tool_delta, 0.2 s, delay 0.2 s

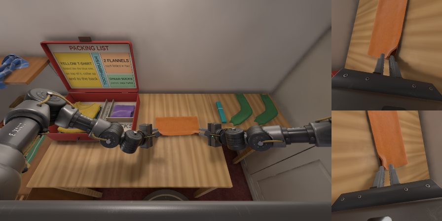R 198 646 356, -44 71 55, -2 -62 78, 15. L -56 644 354, 42 69 59, 3 64 -77, 15. Base. Head 0 52. Camera 686, 0 79 62, 100 0 0

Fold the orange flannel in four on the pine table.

R505509484506494512503 L503490477496499495505 B500500500
